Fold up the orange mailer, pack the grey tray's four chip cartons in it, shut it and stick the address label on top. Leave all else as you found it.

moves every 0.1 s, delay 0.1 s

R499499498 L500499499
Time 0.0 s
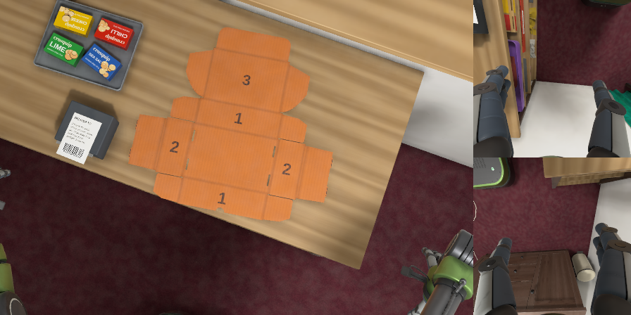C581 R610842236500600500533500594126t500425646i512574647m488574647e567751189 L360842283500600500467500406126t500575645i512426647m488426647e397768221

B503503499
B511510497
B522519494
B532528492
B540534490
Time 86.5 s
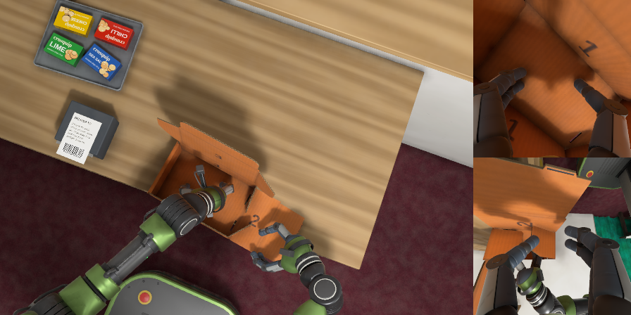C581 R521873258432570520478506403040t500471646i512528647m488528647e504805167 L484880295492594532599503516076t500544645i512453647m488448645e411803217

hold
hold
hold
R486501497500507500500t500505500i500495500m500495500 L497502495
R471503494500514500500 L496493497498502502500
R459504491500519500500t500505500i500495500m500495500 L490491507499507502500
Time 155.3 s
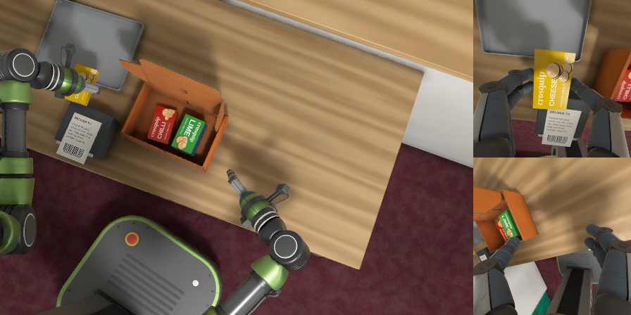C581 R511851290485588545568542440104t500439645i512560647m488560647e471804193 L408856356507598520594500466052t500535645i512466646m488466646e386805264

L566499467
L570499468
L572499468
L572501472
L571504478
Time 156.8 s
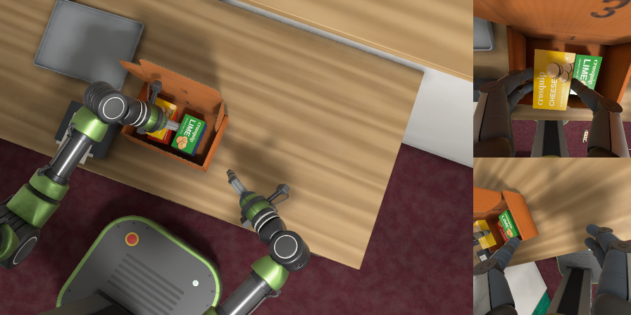C581 R511851290485588545568542440104t500439645i512560647m488560647e471804193 L455858336508598519592500460052t500535645i512466646m488466646e386805261

L499536499
L499533499
L499526499
L499518499t500496499i500503500m500503500
L499510499t500499500i500501500m500501500
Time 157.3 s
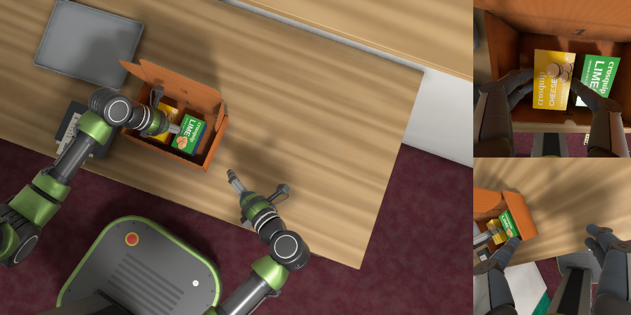C581 R511851290485588545568542440104t500439645i512560647m488560647e471804193 L455870336508598519592500460052t500535645i512466646m488466646e386805262

Lt500501500i500499500m500499500
Lt500502500i500498500m500498500
Lt500503500i500497500m500497500
Lt500504500i500496500m500496500
Lm500497500
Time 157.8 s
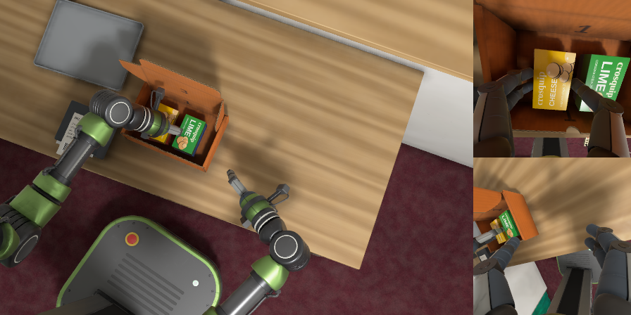C581 R511851290485588545568542440104t500439645i512560647m488560647e471804193 L455873336508598519592500460056t500537645i512464646m488464646e386805262

Lt500503500
L500498499t500501500
L500489499
L500479499
L498465496
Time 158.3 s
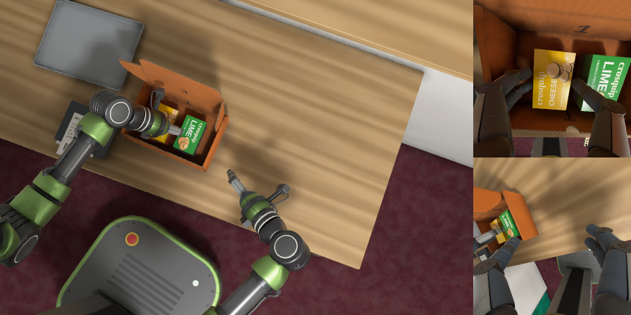C581 R511851290485588545568542440104t500439645i512560647m488560647e471804193 L455872336508598519592500460062t500540645i512461646m488461646e386805262

L497457493
L496465493
hold
hold
hold
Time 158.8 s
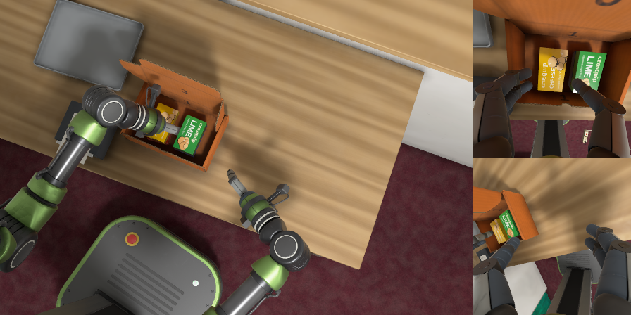C581 R511851290485588545568542440104t500439645i512560647m488560647e471804193 L455858334508598519592500460062t500540645i512461646m488461646e385805259

hold
R497502508494506511500
R495505517488513523500
R494507525484518532500
R494508528483520534500
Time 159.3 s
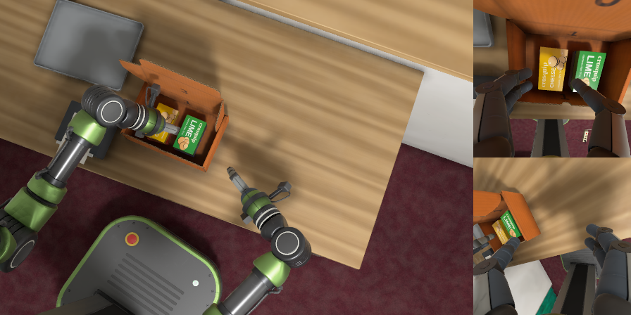C581 R510852292478589541560545434104t500439645i512560647m488560647e474805196 L454858334508598519592500460062t500540645i512461646m488461646e385805260

R494509528482520535500
R493509527482520535500 L495498499499498499500t500499500i500501500m500501500
R493509526482520535500 L473495497495490490500
R493509526482520534500 L448491496490480480500
R493509526482519534500 L431489498485473473500
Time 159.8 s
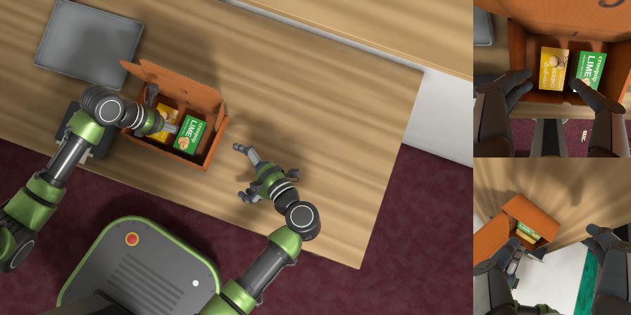C581 R507856304444578530513543411104t500439645i512560647m488560647e485804208 L453858334510598517593497463061t500540645i512461646m488462646e384805258

R492509525483519534500 L430489504483470471500
R490510525483519532500 L441492516479472475500
R487512525485517529500 L455497529476476480500
R478513523489512520500 L466500541473480484500
R470513520 L471502547472482486500
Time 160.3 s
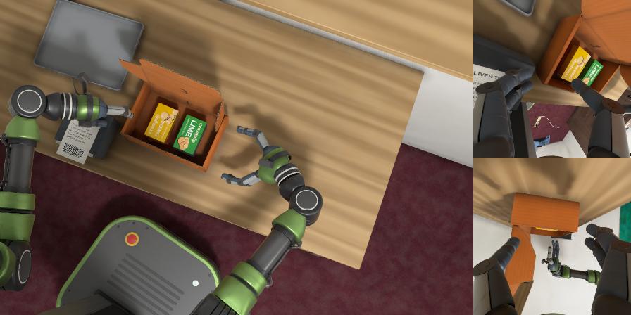C581 R503860315420551532472515405104t500439645i512560647m488560647e492802218 L428854337542591502590458507061t500539645i512462646m488462646e385804249

R469509514 L473502548471482486500
R474506509 L474501548472482486500
R485506504 L483501549476485488500
R493509501 L495500549482488491500
R498512499 L514500541489493495500
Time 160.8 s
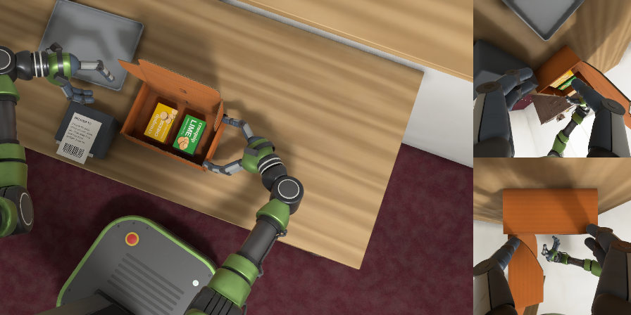C581 R492864321418546534466508406104t500438645i512560647m488560647e491801220 L417855357563576481573452548061t500539645i512462646m488462646e383804276

R500512499 L527500527
R500512498 L532500502
Ri500498500 L529500480
Rm500498501 L519500463
L511499455
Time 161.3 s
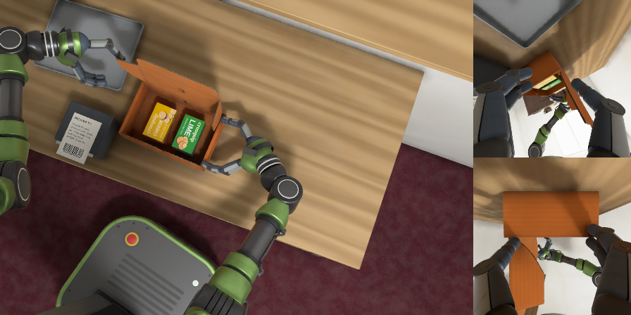C581 R492865322417544534465508407105t500439645i512562646m488561646e492801223 L426855366567571477568454557061t500539645i512462646m488462646e384801286

Ri500497501 L511499454
Rm500497501 L518500457
R499512498 L530500466
Ri500497501 L540499477
Rt500499501m500496501 L545498493
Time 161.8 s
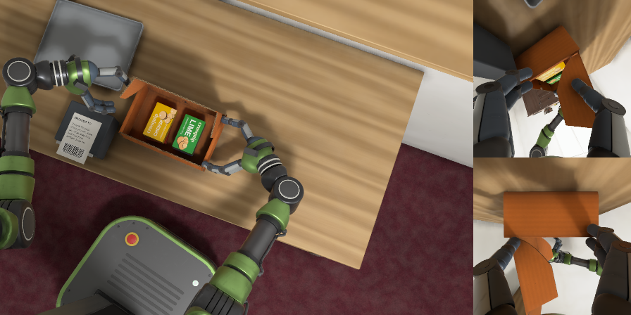C581 R492865322417544534465508406105t500439645i512561646m488561646e492801223 L432855349567571478567454557061t500540645i512462646m488462646e385805267

L544498508t500500501
Ri500497501 L537500519
Rt500499500i500497501 L529502523t500502501
Rm500496501 L518502518
L508501507t500503500
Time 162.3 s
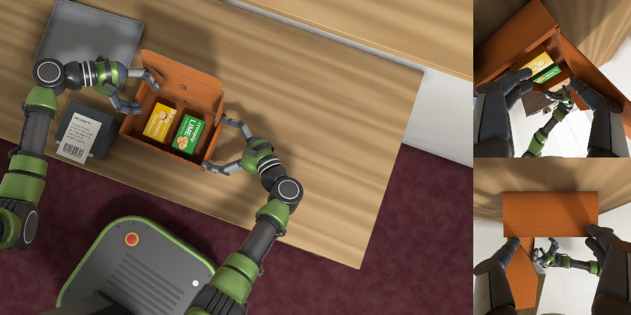C581 R492865322417543535465508407105t500439646i512561647m488561646e492801223 L448854350567571478568454557058t500537646i512462646m488462646e387804270

Ri500496501 L495499486
L485496467501500500500t500496500i500504500m500504500
L480490455504503500500t500491500i500512500m500512500
Rm500495501 L480483456510507501500t500499499i500501500m500501500
L489477469523516502500t500491498i500507499m500507499
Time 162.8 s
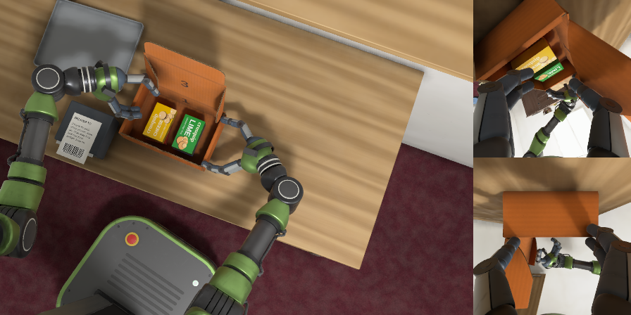C581 R492865322417543535465508407105t500439646i512561647m488561647e492801223 L446853343567571478568453556051t500534646i512466647m488466646e386805262

L499474483535524504500t500480494i500515497m500515497
L506473493543530505500t500498500i500503500m500503500
L509473496545533505500t500500501i500501500m500501500
Rt500499499 L509473497546533505500t500506503i500498502m500497502
Rm500495501 L509474497546533505500i500500501m500500501
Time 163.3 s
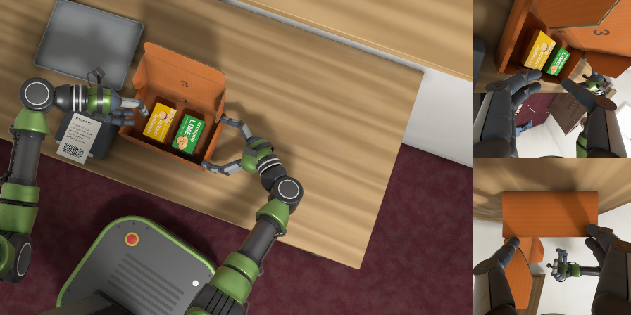C581 R492865322417543534466508406105t500439646i512560647m488560647e492801223 L444843335558581495581442504034t500525644i512474646m488474646e384804252

L509474497547533505500
L510475498546533505500t500501500
L512475499546533507500
Rt500500501i500496500 L514476500545532511500
L517476501543529519500
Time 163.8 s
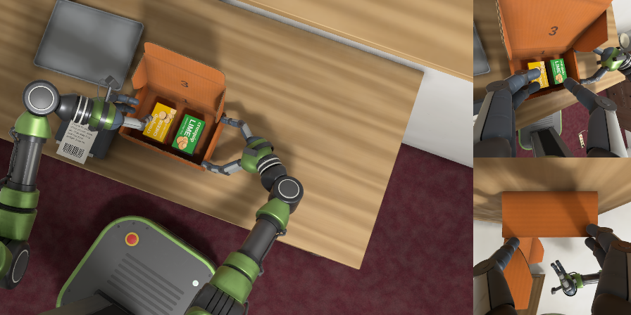C581 R492865322417544534466508406105t500438645i512560647m488560647e492801223 L448832334556579524569471434036t500527645i512474647m488474647e383804250

L519477501542525526500
L522478502542522530500
L523479503542521532500
Ri500498501 L524480504542521533500
L524479505543521533500
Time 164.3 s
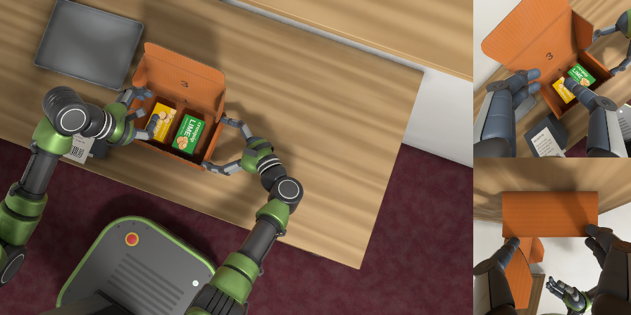C581 R492865322417543534466508406104t500439646i512559646m488560647e492801223 L455822334543572553535541416036t500527645i512474647m488474647e380804253

L524480505543520533500
L522481505541519531500
Ri500498501m500494501 L516487504529513522500
Rt500500499i500499501
L503498502505502504500
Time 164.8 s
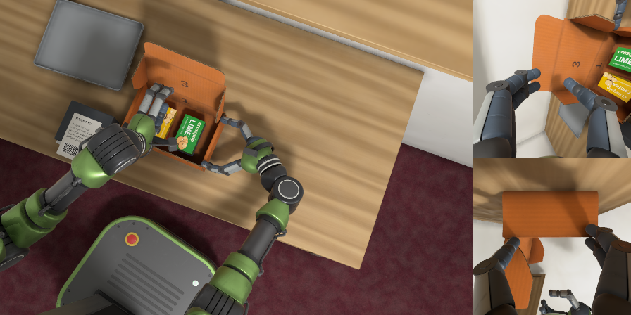C581 R492865322417543534466508406104t500439646i512559647m488560647e492801223 L465813336535549580485587453036t500527645i512474647m488474647e381805258

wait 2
Rm500494500
Ri500499501
Rt500500501
Ri500500501m500494501 L501503503
hold
